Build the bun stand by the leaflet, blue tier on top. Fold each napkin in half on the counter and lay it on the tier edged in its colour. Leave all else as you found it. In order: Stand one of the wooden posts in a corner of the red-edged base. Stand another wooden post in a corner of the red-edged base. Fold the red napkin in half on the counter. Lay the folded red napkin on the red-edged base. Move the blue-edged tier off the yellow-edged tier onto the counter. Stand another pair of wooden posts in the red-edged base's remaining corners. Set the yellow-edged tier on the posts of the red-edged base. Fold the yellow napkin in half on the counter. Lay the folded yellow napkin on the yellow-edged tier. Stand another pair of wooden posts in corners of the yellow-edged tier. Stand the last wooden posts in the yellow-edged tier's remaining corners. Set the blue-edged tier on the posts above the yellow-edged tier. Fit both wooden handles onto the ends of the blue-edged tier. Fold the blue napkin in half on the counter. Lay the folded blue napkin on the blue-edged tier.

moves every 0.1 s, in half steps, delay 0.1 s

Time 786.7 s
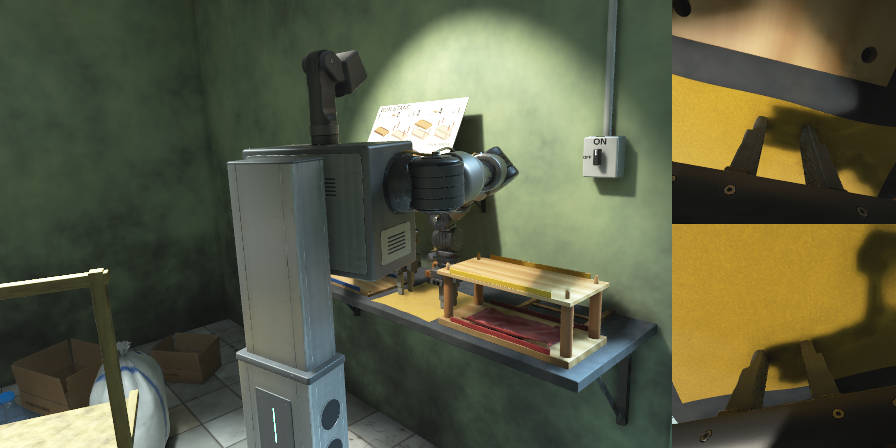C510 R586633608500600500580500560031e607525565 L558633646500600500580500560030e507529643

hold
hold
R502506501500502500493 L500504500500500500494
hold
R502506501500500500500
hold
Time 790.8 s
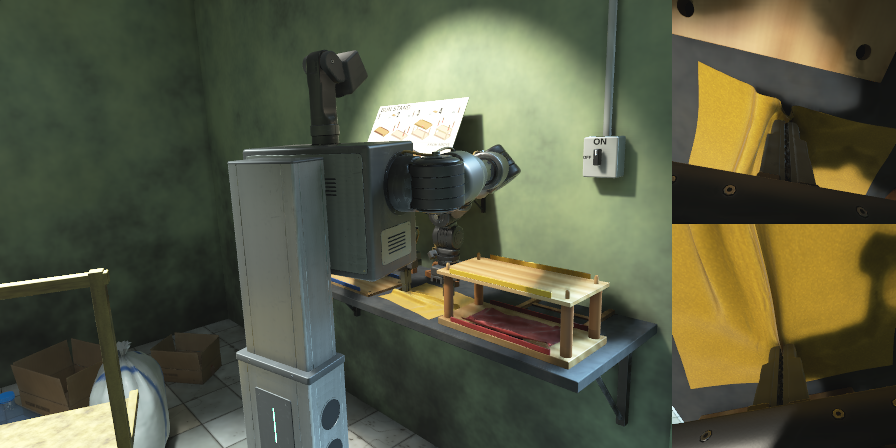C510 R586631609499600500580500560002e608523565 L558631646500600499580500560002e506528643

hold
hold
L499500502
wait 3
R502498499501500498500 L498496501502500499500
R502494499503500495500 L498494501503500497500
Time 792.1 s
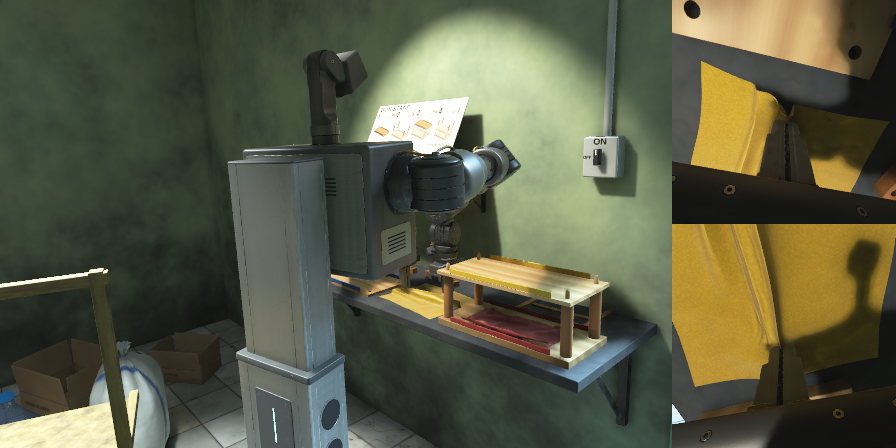C510 R586627609507600505580491560002e608519565 L558627646508600505580491560002e502523647

R501482498506500492500e505488496 L498480501507500494500
R501478498504500493500e503496497 L498476501507500494500
R499476498504500493500e505494496 L498476501505500495500
R499474498504500493500 L496476501505500495500
R499474498 L498472501505500495500
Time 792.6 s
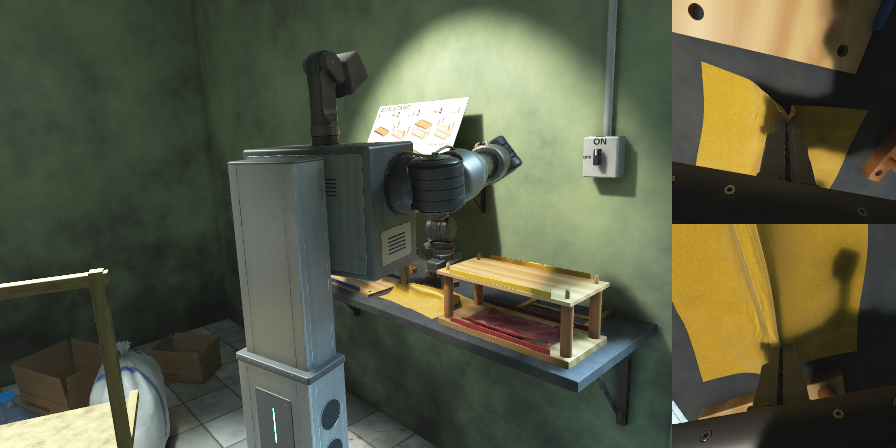C510 R586622608512599510579484559002e609516564 L558622646513599509579484559002e498519649

R499478496503500495500 L498476499505500495500
R499476498504500493500 L498474501505500495500
R499474498504500493500 L496476501505500495500
R498474499503500495500 L496474501505500496500
R499474498503500495500 L496472499503498497500
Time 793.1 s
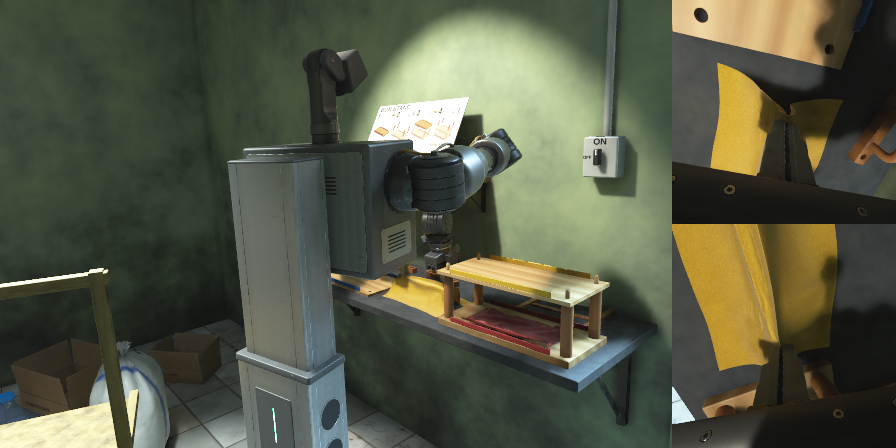C510 R585616608517598513578478559002e608512564 L557616646518598512578478558002e494515650

R499472496 L498472499503500497500
R499470496 L498470499
R499468496 L498468499
R499468498 L496466501
R498468499 L496468499
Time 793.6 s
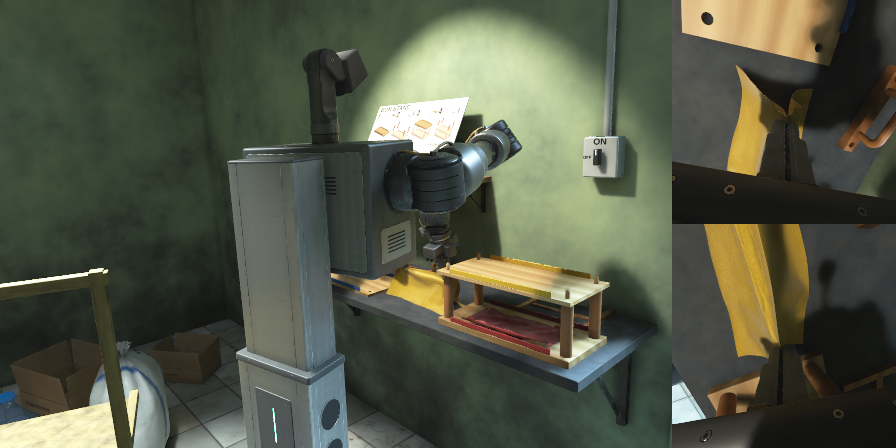C510 R585608608519597515577476559002e608506563 L557608645520597514578476558002e492510651

R497468497 L496466499
R497468497 L496466499
R499466496 L498466499
R499468496 L496468499
R499474496 L496474499
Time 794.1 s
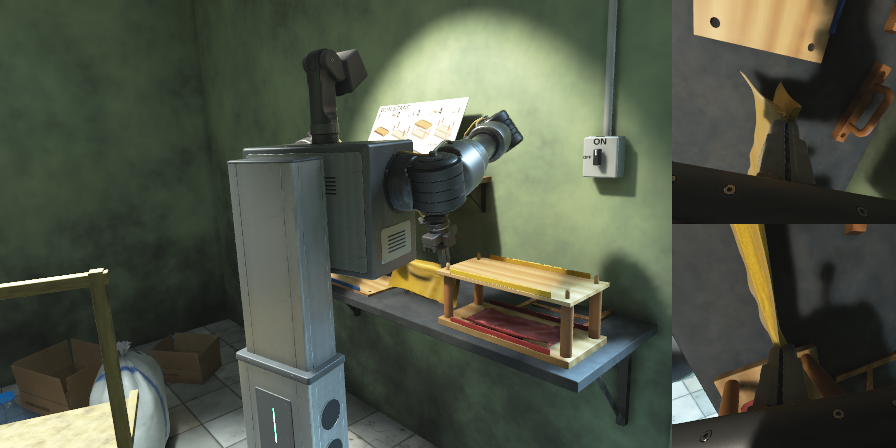C510 R584600607519597515577476559002e608500562 L556600645520597514578476558002e490505651

R499482498 L498480501
R500490500 L499488502
R500496500
L498500501
hold
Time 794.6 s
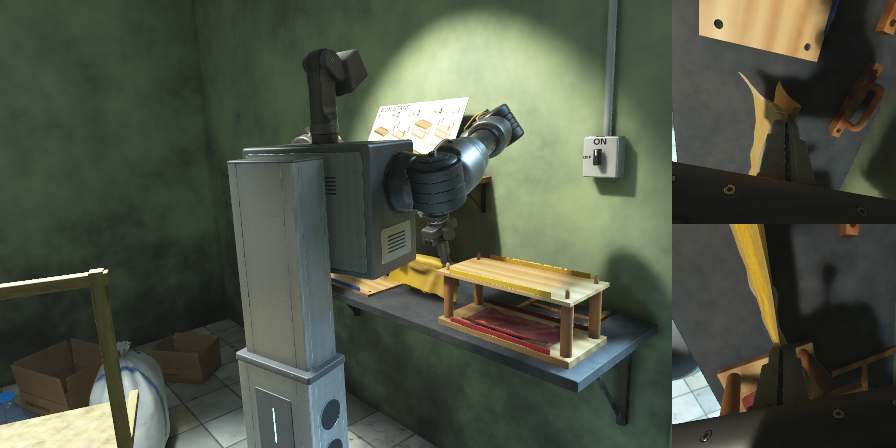C510 R584597607519597515578476559002e608498561 L556597645520597514578476558002e490503651

hold
hold
hold
hold
hold
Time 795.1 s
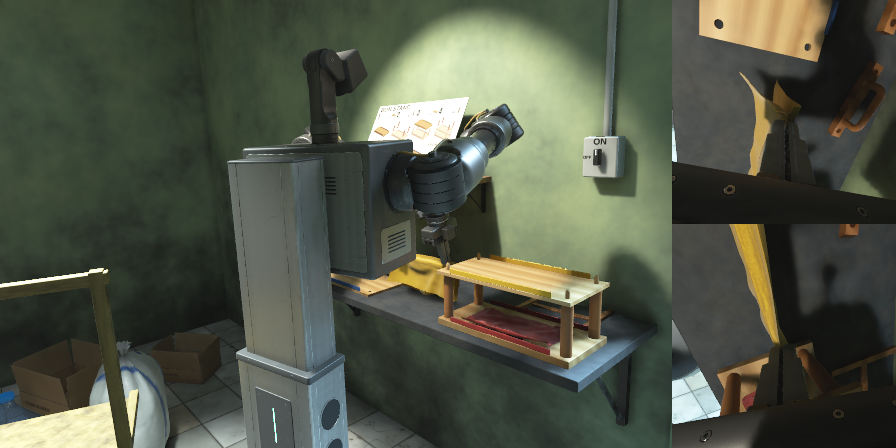C510 R584597607519597515578476559002e608498561 L556597645520597514578476558002e490503651

hold
hold
hold
hold
hold
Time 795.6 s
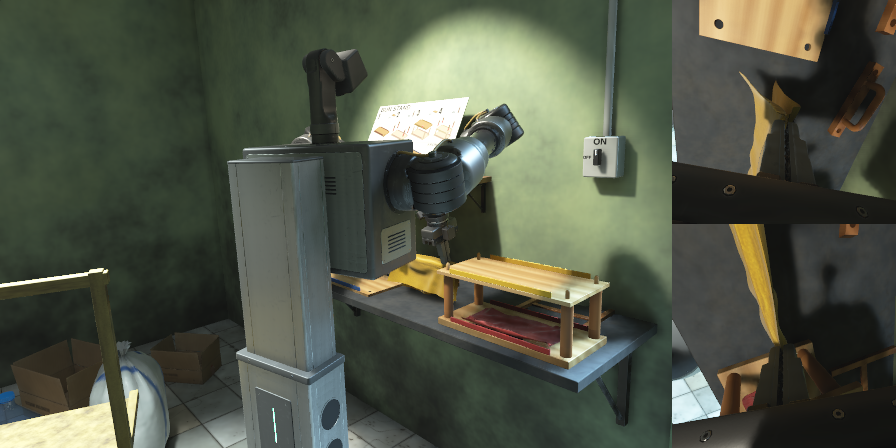C510 R584597607519597515578476559002e608498561 L556597645520597514578476558002e490503651

hold
hold
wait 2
R494500493 L493498496501498502500e499492498
R486498487498500501500 L485498490499498504500e496488499
R476498480497500503500 L474496482497500505500e494488500
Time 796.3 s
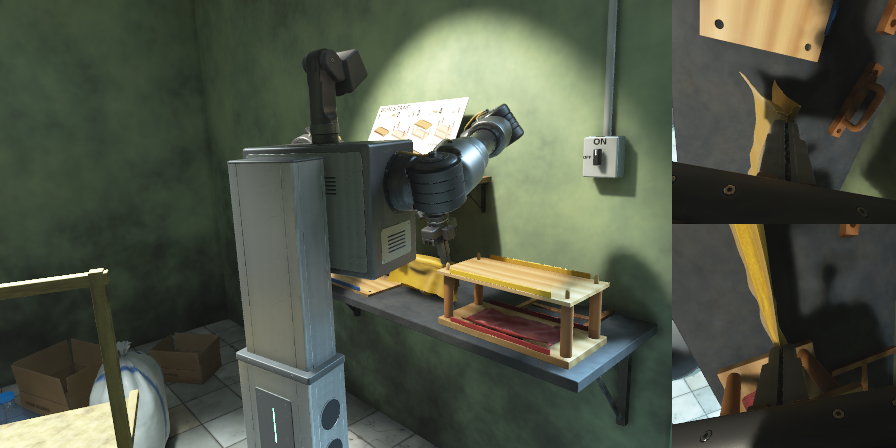C510 R583597606519597514578477559002e608498561 L555597644519597514578477559002e490502651

R468498476495500505500 L467496478495500505500
R466498474493500506500 L462496475496500507500
R465496472493500506500 L462496475496500507500
R465496472495500505500 L464496475496500507500
R465498472495500505500 L464498475496500507500
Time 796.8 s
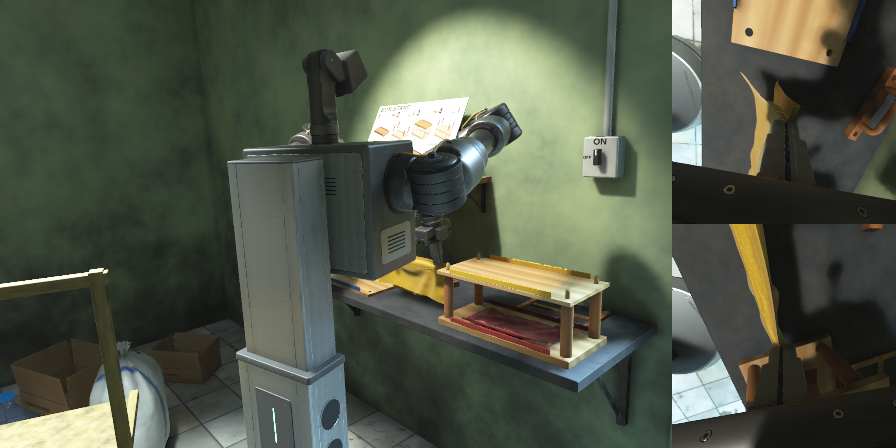C510 R576596601514598511579482559002e607497562 L547596638515598510579482559002e486500652

R466500474495500505500 L464498475496500507500
R468502474493500506500 L466500476496500507500
R470504475493500506500e495498504 L469502479498500507500
R471506477495500505500 L469506479498500507500
R471506477495500505500 L469506479495500505500
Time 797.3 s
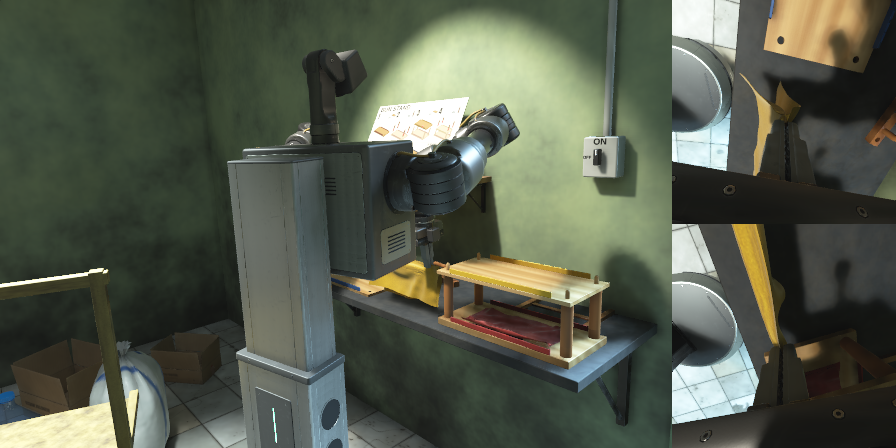C510 R568596595510599507579488560002e606497563 L539596632510599507580488559002e484500652

R473508478495500505500 L470508481495500505500
R479510483495500505500 L477508486498500507500
R484514486495500505500 L482512488498500507500
R492518492495500505500 L492516494497500505500e508504498
R499520498 L498520501497500505500
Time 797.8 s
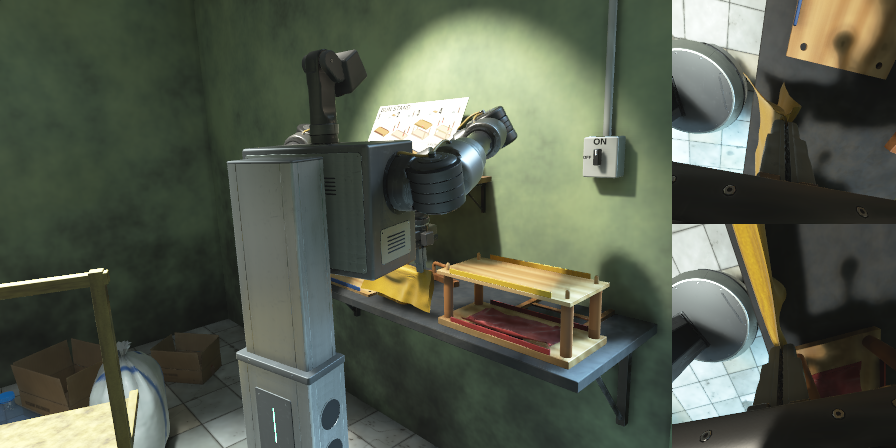C510 R562599591505600504580494560002e606500563 L534598628506600504580493560002e484501653

R505522503497500503500 L504522505497500505500
R510522506 L506522507
R513522509499500502500 L509520510499500502500
R515520508499500502500 L513520511
R517520510 L514520513501500502500
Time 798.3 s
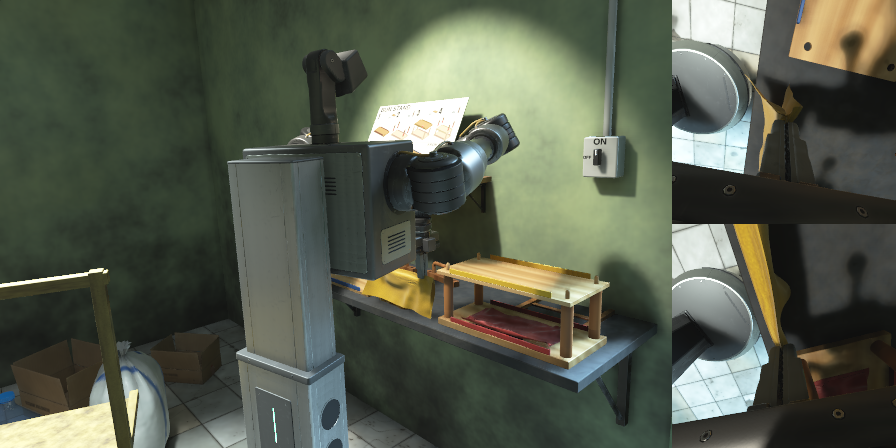C510 R564604592502600502580497560002e608505563 L536604630503600501580497560002e486505653

R518520512 L516520512501500502500
R518520512 L516518514
R517520510498500501500 L514520515501500502500
R517520510 L514520513
R518520512 L516520512501500502500
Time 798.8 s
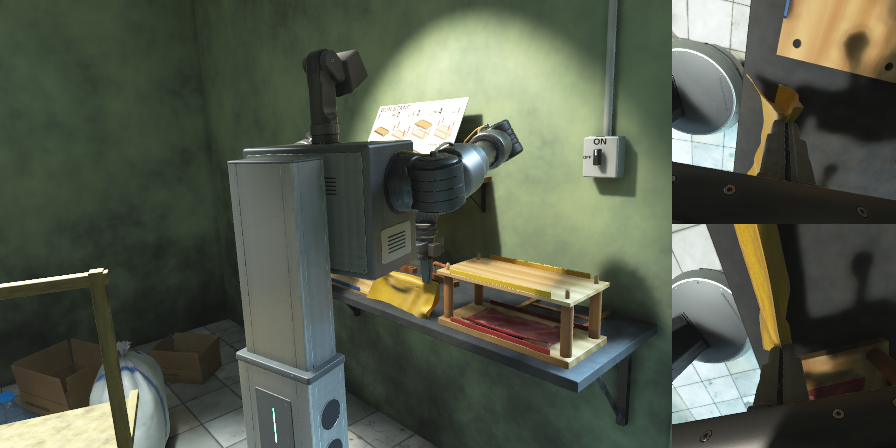C510 R568609595502600501580498560002e609508563 L540609633502600501580498560002e490509652

R518520512 L516520512
R515522510499500502500 L514520513501500502500
R515522510 L514520515
R518520512 L514520515501500502500
R518520512 L514520513
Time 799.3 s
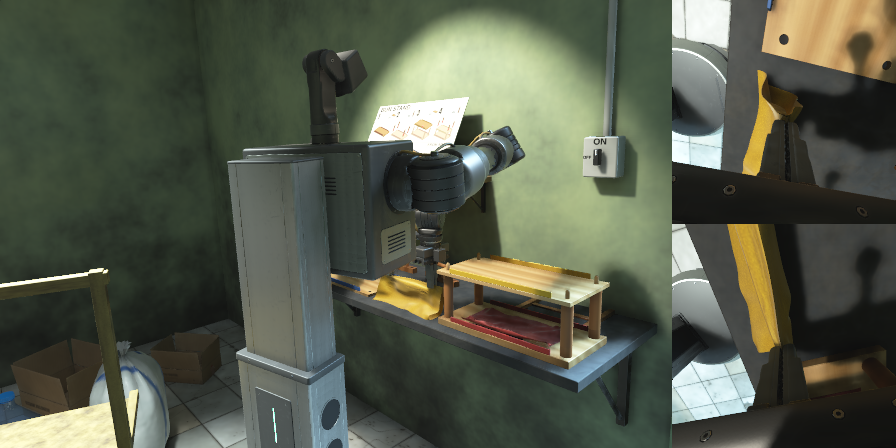C510 R572614598500600500580499560002e610512563 L544614636501600500580499560002e494513651

R518520512 L514518513
R517520510 L514518513500500500500
R517520510498500501500 L514518513
R517520510 L513520511501500502500
R515520508 L513518511501500502500
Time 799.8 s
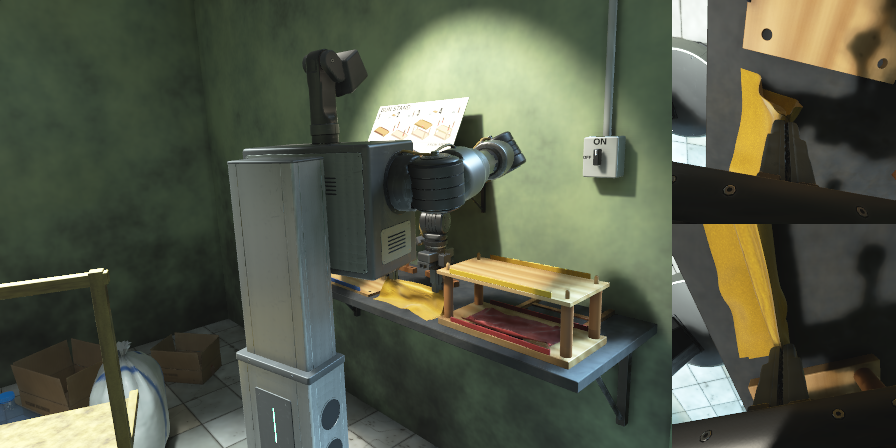C510 R576619601500600500580500560002e610516563 L548619639500600500580500560002e497517649

R515518508 L513518511
R515518510 L513518511
R515518510 L511518511
R515520508 L512518513
R515520508 L514518513
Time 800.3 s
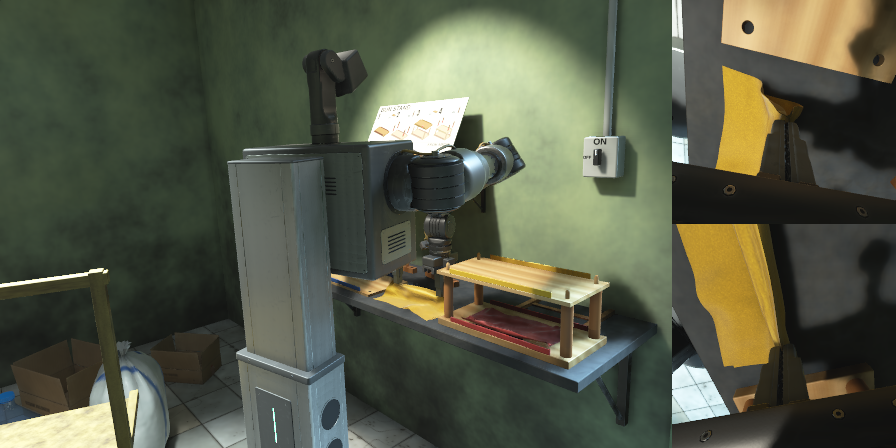C510 R580623604500600500580500560002e610519563 L551623641500600500580500560002e500521647

R515518510 L513518511
R515518510 L513518511
R515518508 L511518511
R513518509 L511516511
R512518507 L511516509
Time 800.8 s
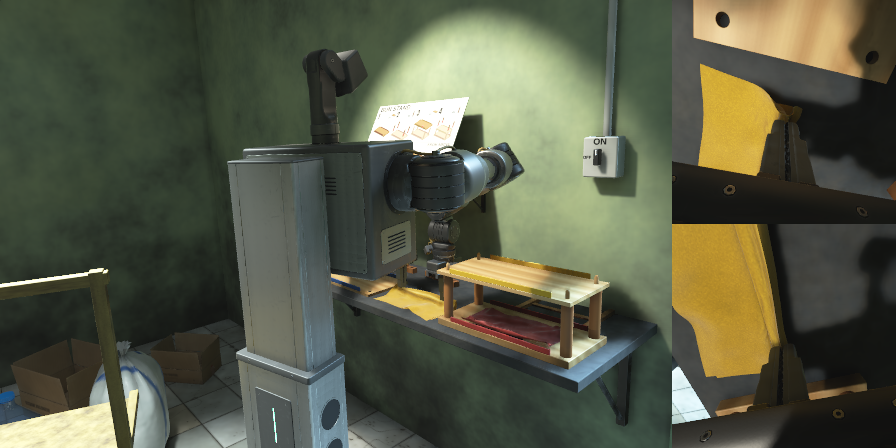C510 R583627606500600500580500560002e609523564 L555627644500600499580500560002e503524645

R510516506 L508514508
R510514506 L506514507
R510514506 L506512507
R507514504 L506512507
R507512504 L506510507
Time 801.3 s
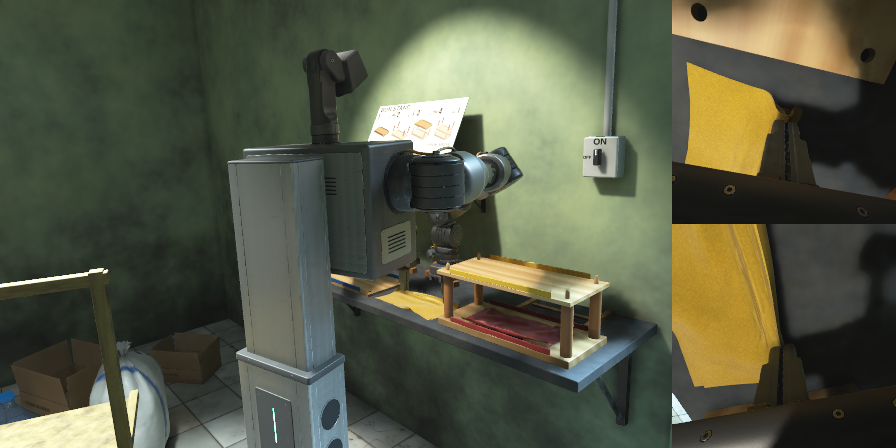C510 R585631608500600500580500560002e609525564 L557631646500600500580500560002e506527644

R504510501 L505510505
R504508499
hold
R502502499
hold
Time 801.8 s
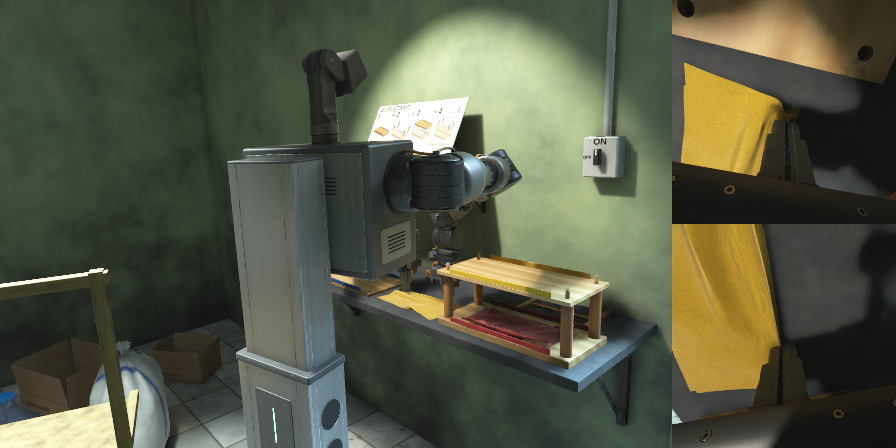C510 R586632609500600500580500560002e608526564 L558632646500600500580500560002e507528643

hold
R507502502500500500511 L504502505500500500511
R510502506500500500518 L508502508500500500518
R510500508 L510502508
R508498506500500500507 L510500506500500500520
R505494505 L507494502
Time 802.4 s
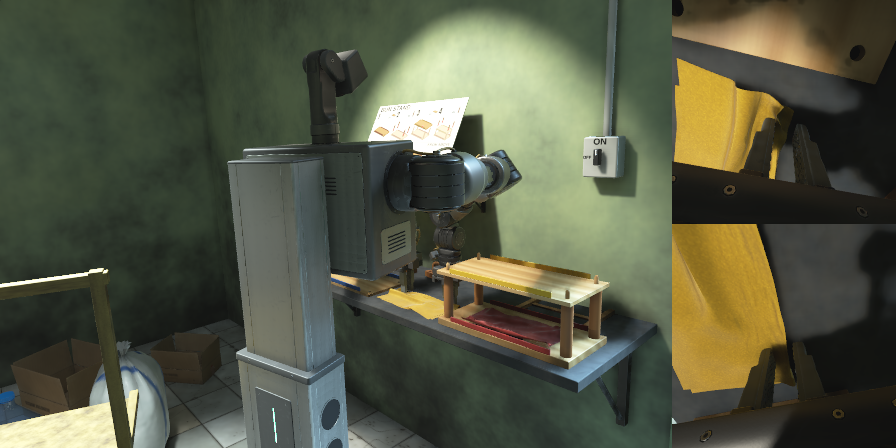C510 R588632610500600500580500560027e608526564 L559632648500600499580500560027e508529642

R505492503500500500505 L504492501502500499505
R501490502 L502490501e504486499
R500490500 L498488501500500500500
R498488499 L495486497
R495488497 L495488495
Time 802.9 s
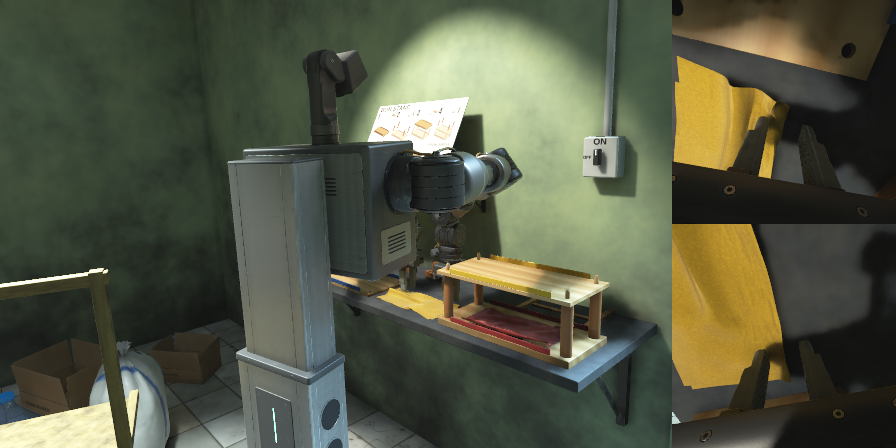C510 R588630610500600500580500560032e609525564 L560630648500600500580500560032e508526642

R495490495 L495492497
L497496497
L499498498
hold
R498500501
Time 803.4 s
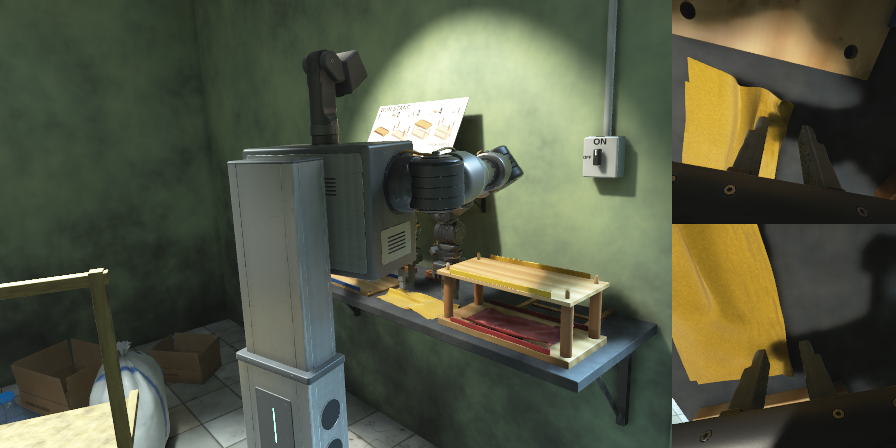C510 R588629609500600500580500560032e609524564 L559629647500600500580500560032e507525643

hold
hold
hold
R500502500 L500502500
R500504500 L500504500
R500508500 L501508498
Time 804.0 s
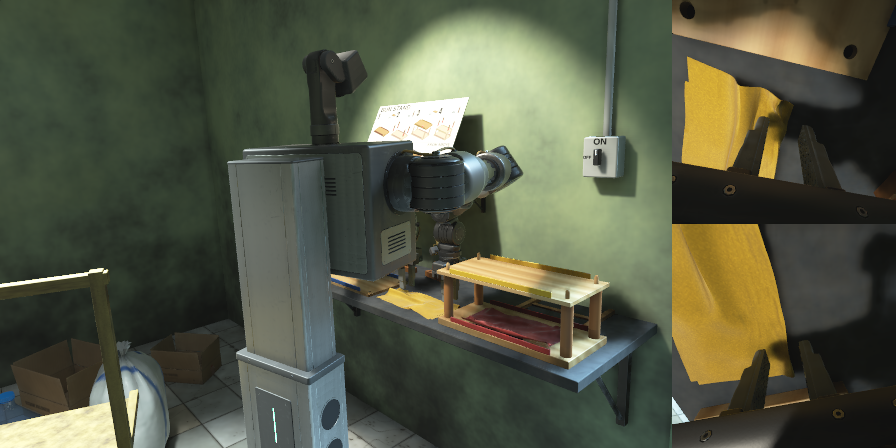C510 R587629609500600500580501560032e609524564 L559629647500600500580500560032e508525642

R500510500 L501510498
R500512500 L503512497
R499512498 L501512498
R499514498 L501512498
R500512500 L501512498
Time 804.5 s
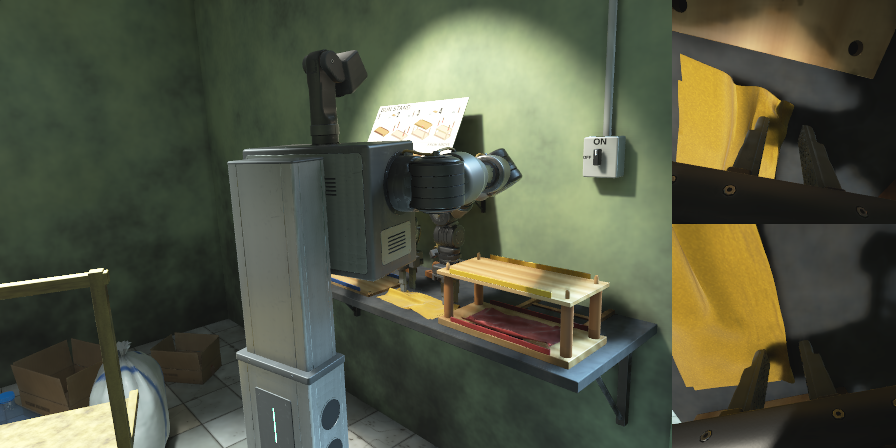C510 R587632609500600500580501560032e608526564 L560632647500600500580500560032e508528642

R500508500 L501510498
R500506500 L501506498
L502502499
hold
L500502500
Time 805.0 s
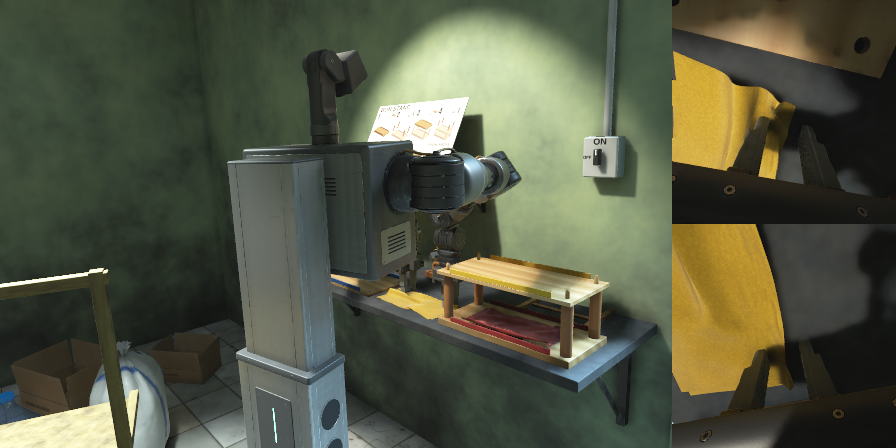C510 R587633609500600500580500560032e608527564 L560633646500600500580500560032e509529641

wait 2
R498502499500500500495 L498502499500500500495
R495502497500500500490 L497502497500500500490
R495502495 L495502495
R497502497502500499495 L495502497500500500494
R495502497 L495502497
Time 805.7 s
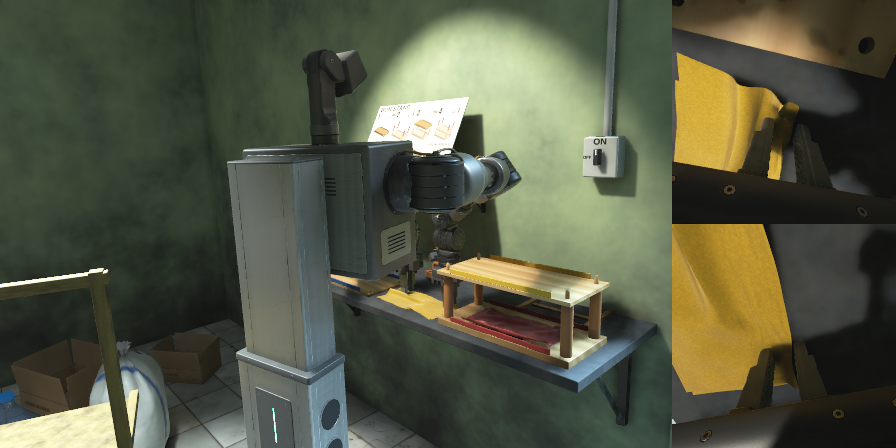C510 R586633609500600500580500560017e609527564 L559633645500600500580500560017e508529642

R495502497500500500491 L495502497500500500492
R492502494500500500492 L490502494500500500492
R490502492500500500495 L487502491500500500495
hold
R495502495
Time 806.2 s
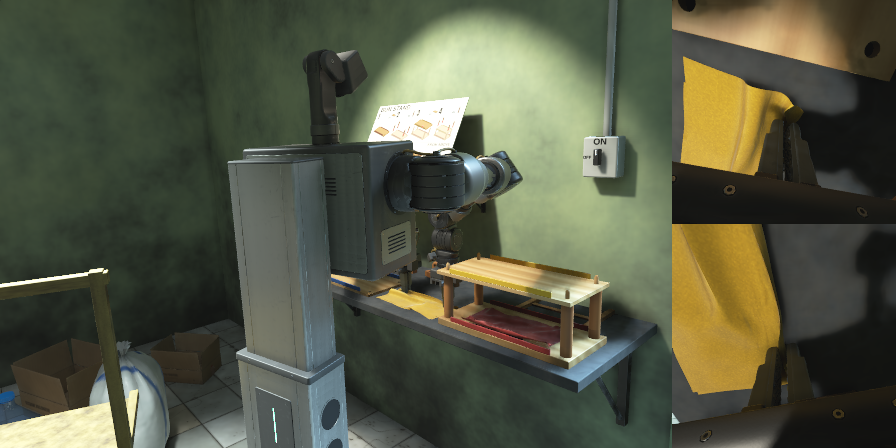C510 R585633608500600500580500560003e609527564 L557633644500600500580500560002e507528643

hold
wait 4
L499500498
R498498499 L499498498
hold
R500496500 L500496500
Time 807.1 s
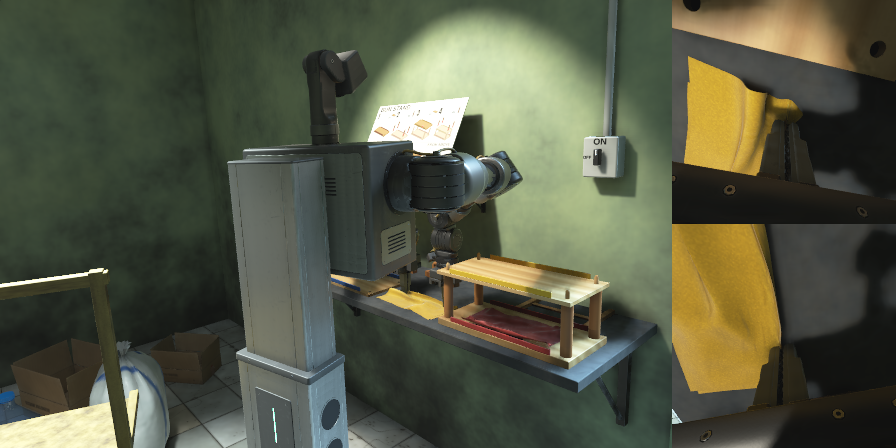C510 R585633607500600500580500560002e609527564 L557633644500600500580500560002e507528643

R500492500 L498494501
R500490500 L498490501
R500488500 L500490500
R500490500 L500490500
R500490500e497486505 L500490500
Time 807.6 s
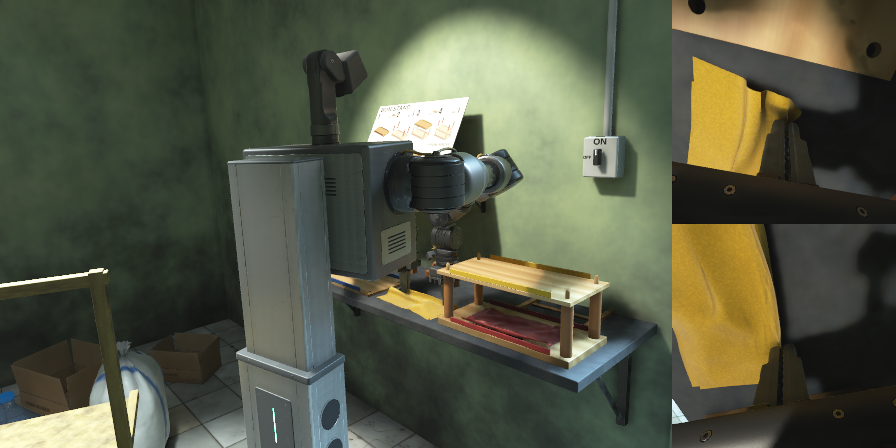C510 R585631607500600500580500560002e609525564 L557631644500600500580500560002e506527643

R499492498 L500490500
R500492500
hold
L500498500
hold
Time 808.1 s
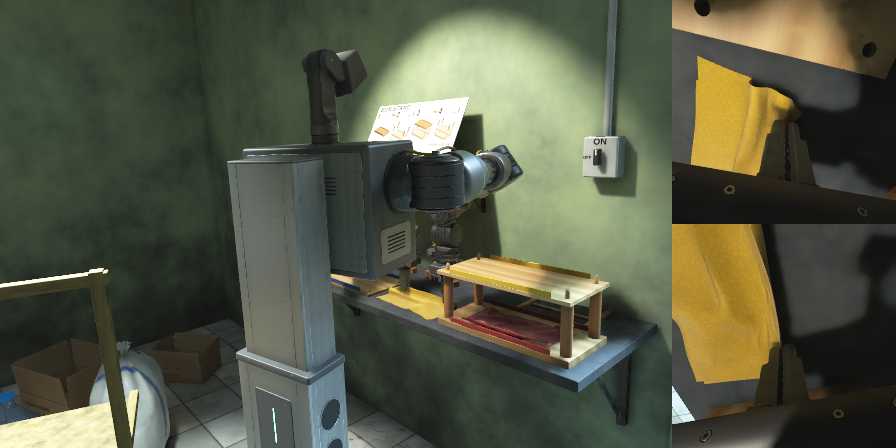C510 R585630607500600500580500560002e609524564 L557630644500600500580500560002e506526644

hold
hold
R498496499499500498500 L499496498499500498500
R498492499501500498500 L499492498501500498500
R498486499503500495500 L498486499503500495500
R497482497505500495500 L497482497505500495500
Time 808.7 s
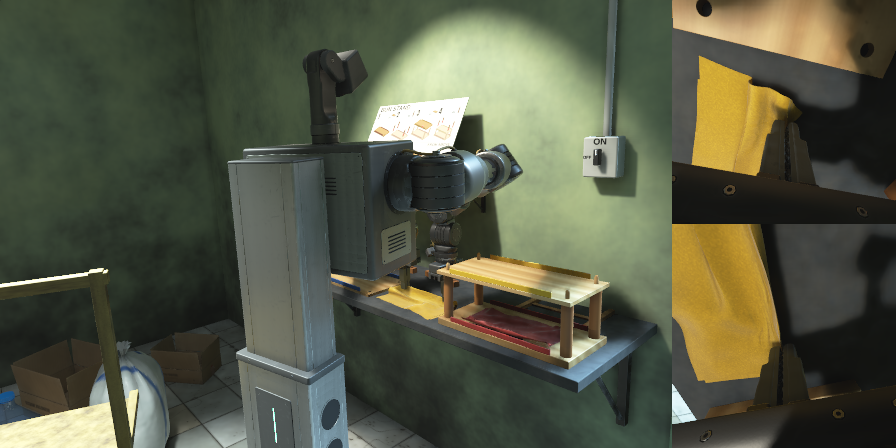C510 R584628607501600501580498560002e609522564 L557628644501600501580498560002e505524645

R495480495505500495500 L495480495505500495500
R495480495503500495500 L495480495503500495500
R495478495 L495478495503500495500
R493476496501500498500 L495476495
R492472494 L490472494
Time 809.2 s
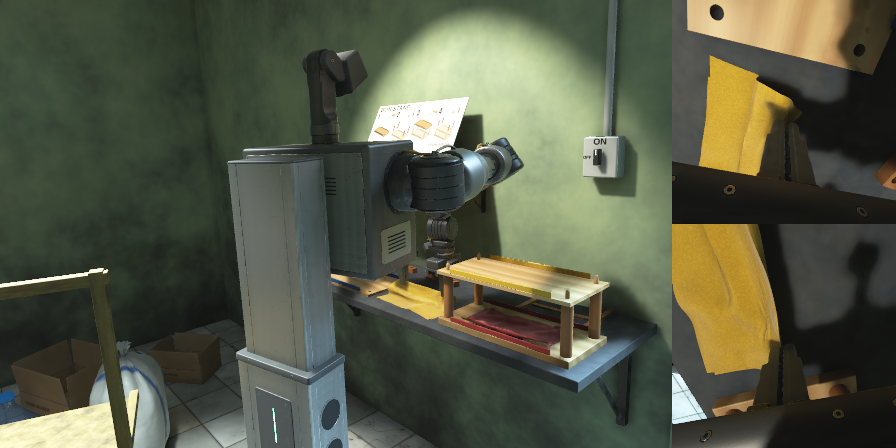C510 R583623606505600504580494560002e609518564 L556623643506600504580493560002e500520647

R490470492 L490470492
R489468491 L490468492e489468505
R487468491 L489468491
R487468491 L487468491
R489468491 L487468491
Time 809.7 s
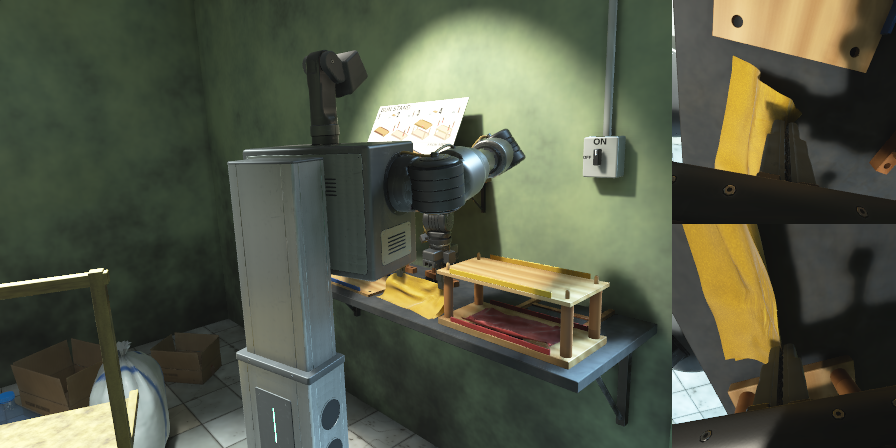C510 R580615604505600504580493560002e610512563 L553615641506600504580493560002e498514649

R489468491 L490468492
R490468492 L490468492
R490470492 L489468491
R489468491 L489468491
R489468491 L489468491
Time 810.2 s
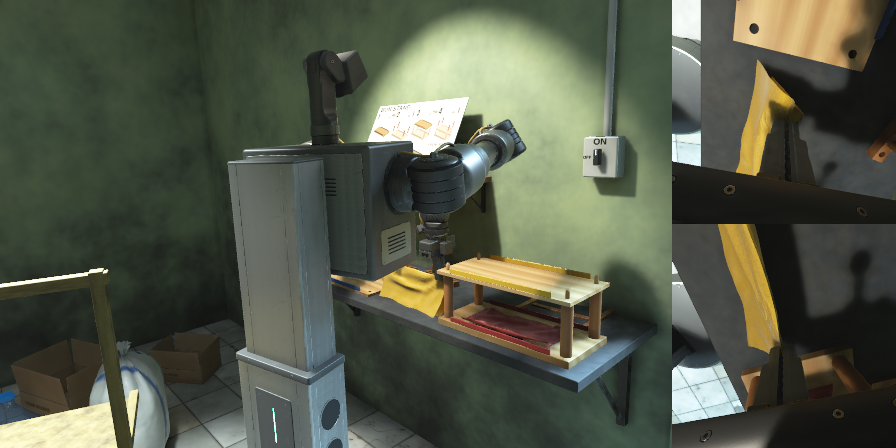C510 R578607602505600504580493560002e610506562 L550607639506600504580493560002e494508650

R489468491 L489468491
R490466492 L490466492
R490460494 L490460494499500502500
R493456496499500502500 L492456494
R495452495497500503500 L494454493497500503500
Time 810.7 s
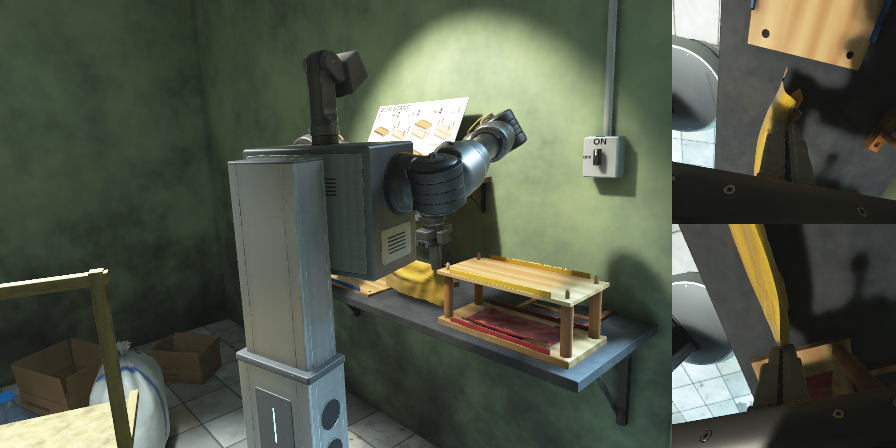C510 R575597600505600504580494560002e610499560 L547597637505600503580494560002e491501650

R495452495497500503500 L495450495497500503500
R495452495497500503500 L493450496497500505500e495460491
R493450496 L493450496
R492450494497500503500 L495452495499500502500
R494452493497500503500 L495452495497500503500
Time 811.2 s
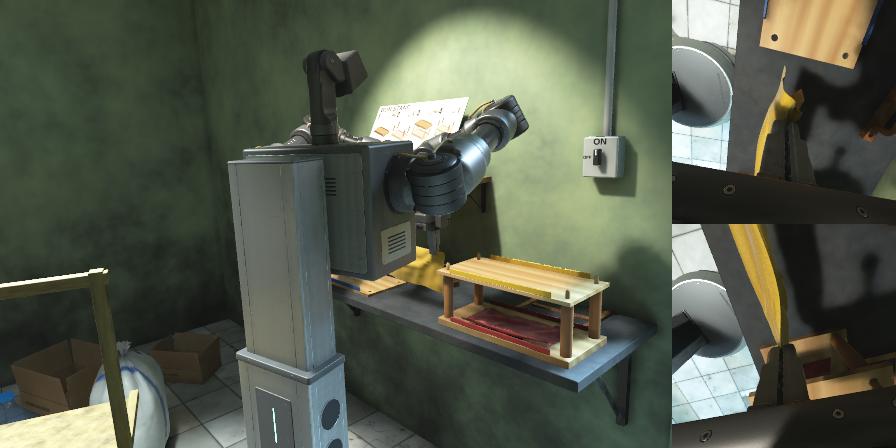C510 R574585599502600501580497560002e610491557 L546585636502600502580497560002e489492648

R495452495497500505500e498464486 L495452495497500505500
R495462497 L495460497
R497470497 L497470497499500502500
hold
R498494501 L500494500
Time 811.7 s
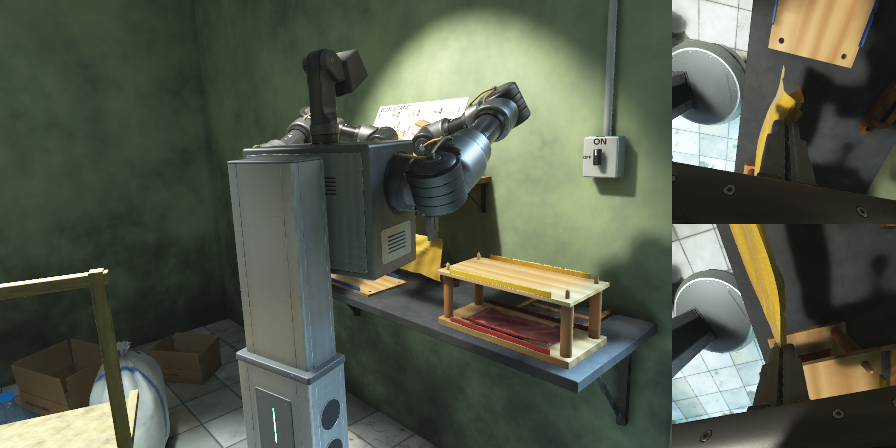C510 R573576598500600500580500560002e610485554 L545576635500600500580500560002e488487647

hold
hold
hold
hold
hold
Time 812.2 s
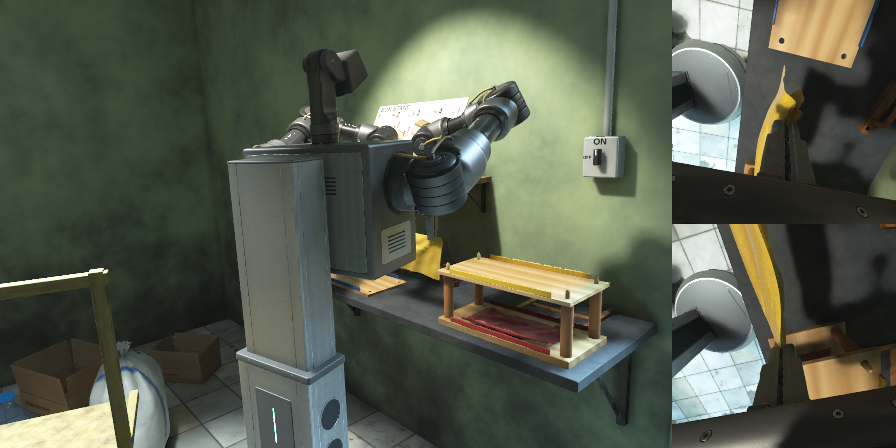C510 R572576598500600500580500560002e610485555 L545576635500600500580500560002e488487647

hold
hold
hold
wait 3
R500494500 L500496500
R500482500e499484498 L500484500e499480498
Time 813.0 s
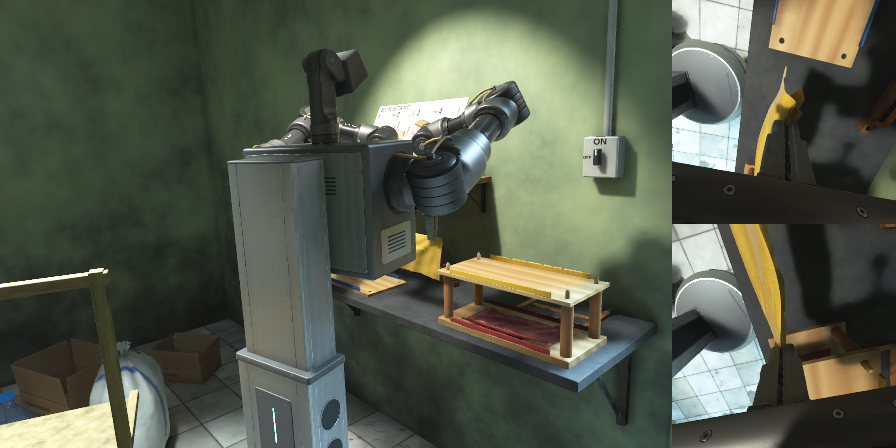C510 R572576598500600500580500560002e610485554 L545576635500600500580500560002e488487647

R500466500e499468498 L500466500e499464498
R499452498e499454498 L499450498e499454498
R499448498e499452498 L499448498e498452499
R500452500e499454498 L499454498e500454500
R500456500e500456500 L500456500e500456500
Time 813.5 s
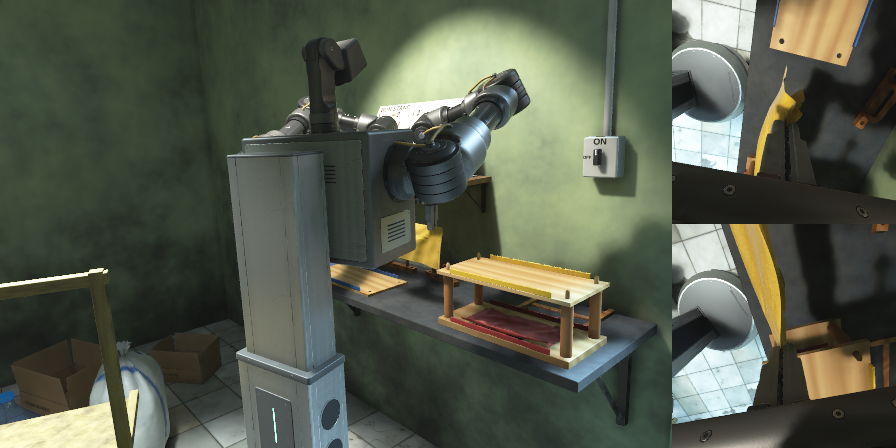C510 R572566598500600500580500560002e610474554 L545566635500600500580500560002e488476646

R500456500e500456500 L500456500e500456500
R500456500e500456500 L500456500e500456500
R500456500e500456500 L500456500e500456500
R499458498e500458500 L500456500e500458500
R500466500e501462502 L500464500e501462502
